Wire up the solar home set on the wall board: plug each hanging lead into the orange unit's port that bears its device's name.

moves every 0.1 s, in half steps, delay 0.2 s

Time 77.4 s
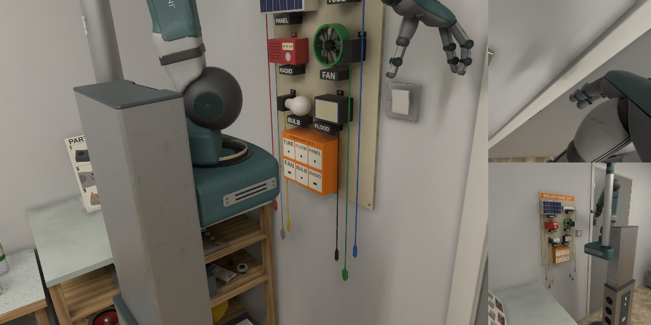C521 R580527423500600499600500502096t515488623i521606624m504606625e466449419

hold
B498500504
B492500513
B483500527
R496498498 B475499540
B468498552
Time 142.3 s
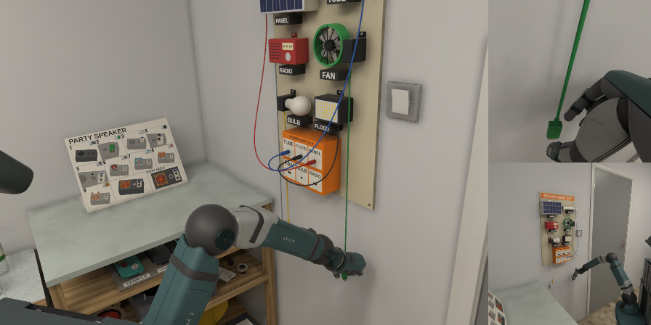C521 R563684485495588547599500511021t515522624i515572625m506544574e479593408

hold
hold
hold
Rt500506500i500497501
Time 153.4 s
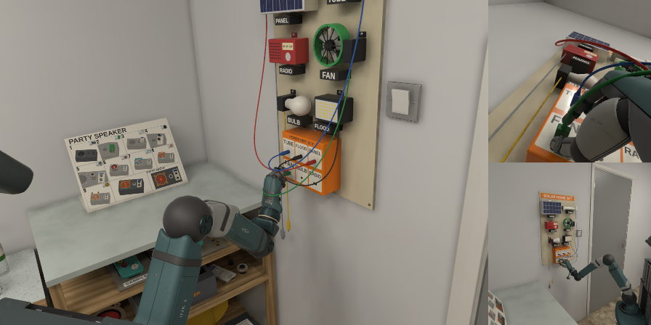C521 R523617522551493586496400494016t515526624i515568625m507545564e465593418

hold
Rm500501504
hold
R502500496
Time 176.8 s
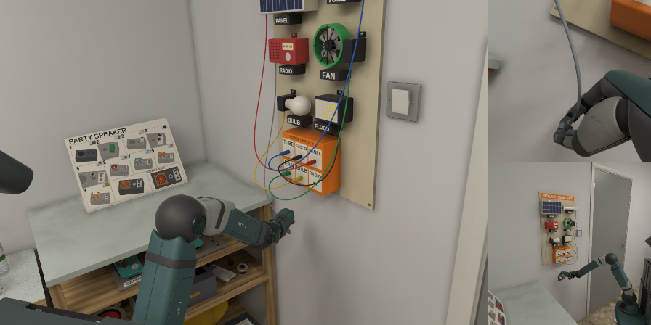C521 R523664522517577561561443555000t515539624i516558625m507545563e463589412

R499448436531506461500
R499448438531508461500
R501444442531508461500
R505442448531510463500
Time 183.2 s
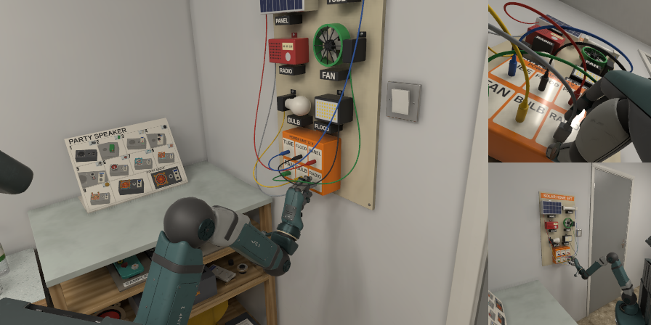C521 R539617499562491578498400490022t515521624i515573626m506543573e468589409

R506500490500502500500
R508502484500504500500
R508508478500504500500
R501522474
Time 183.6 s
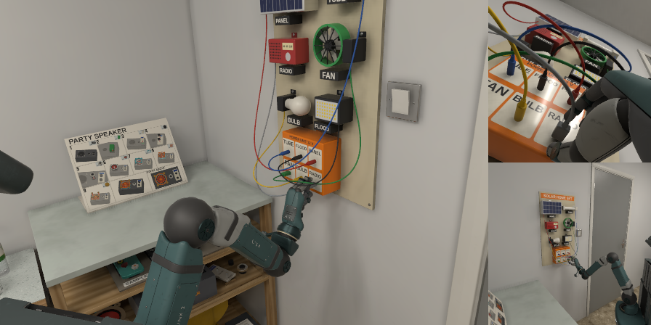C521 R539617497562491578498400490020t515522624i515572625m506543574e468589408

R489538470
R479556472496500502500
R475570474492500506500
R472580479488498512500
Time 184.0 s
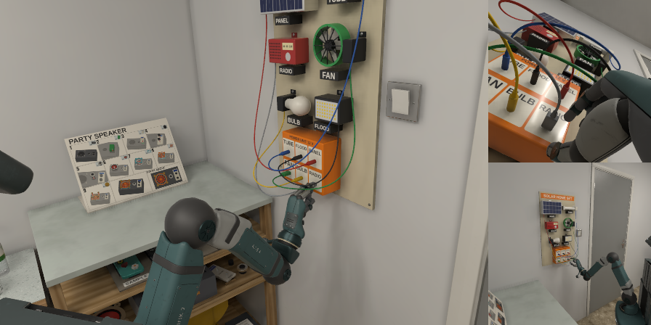C521 R538623492564492577498400490020t515522624i515572625m506543574e469590409

R470582487486496514500
R470578493484494516500
R472570499484494516500
R476556500486496514500
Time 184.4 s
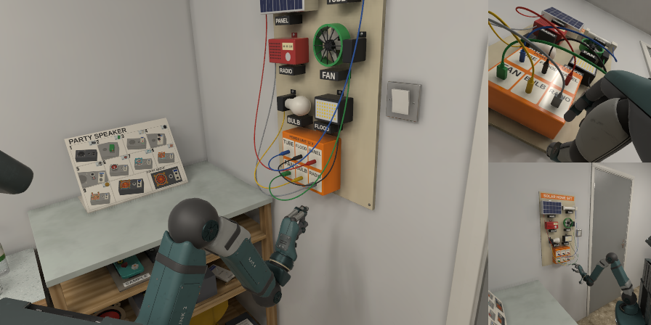C521 R533638488563502578505400498020t515522624i515572625m506543574e470591410

R482544502490496510500
R490528502494498506500
R494514500
R498502500498500502500
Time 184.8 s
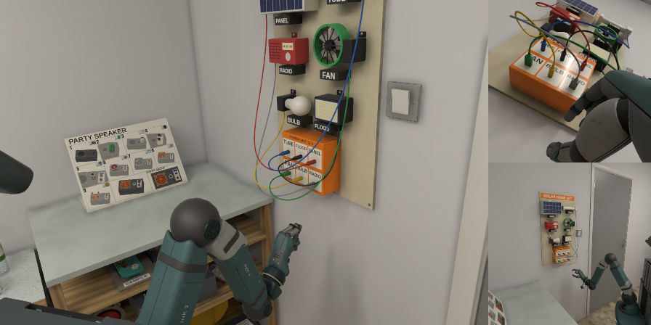C521 R528651488560515579515401507020t515522624i515572625m506543574e470592412

hold
hold
hold
R500500500
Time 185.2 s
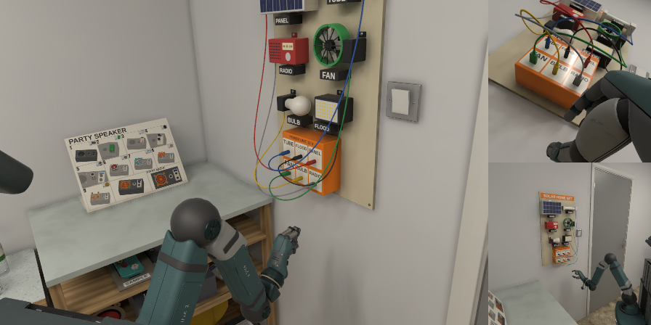C521 R527653488559517579517402509020t515522624i515572625m506543574e470592412

hold
hold
hold
hold
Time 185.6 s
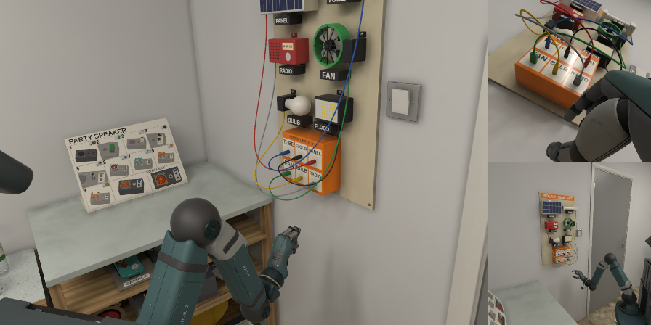C521 R527653488559517579517402509020t515522624i515572625m506543574e470592412

hold
hold
hold
hold
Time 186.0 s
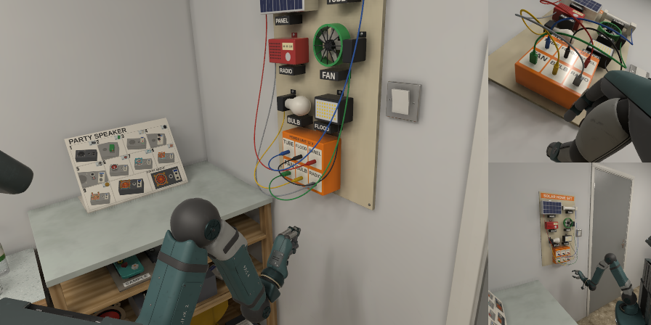C521 R527653488559517579517402509020t515522624i515572625m506543574e470592412

hold
hold
hold
hold
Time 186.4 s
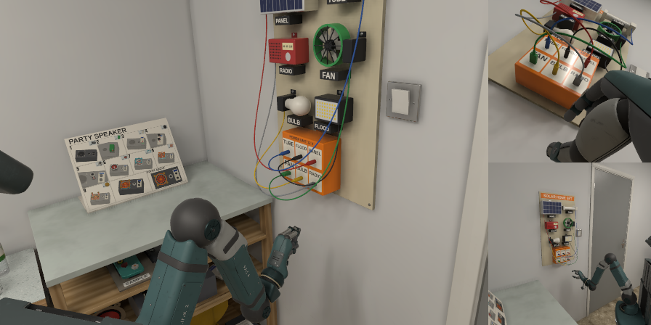C521 R527653488559517579517402509020t515522624i515572625m506543574e470592412

done
